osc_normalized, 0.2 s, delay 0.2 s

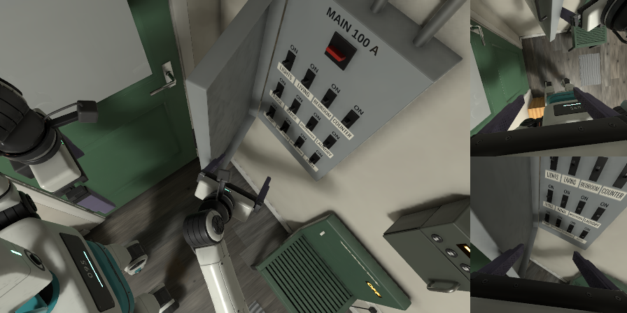R 591 -28 1241, 70 32 -64, 42 -91 0, 128. L 285 107 1388, 0 0 -100, 0 -100 0, 128. Camera 396 -178 1906, 28 27 -92, 79 -61 6

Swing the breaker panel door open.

[-0.045, 0.174, -0.003, -0.004, 0.000, 0.018, -1.00, 0.000, 0.000, 0.000, 0.000, 0.000, 0.000, -1.00]
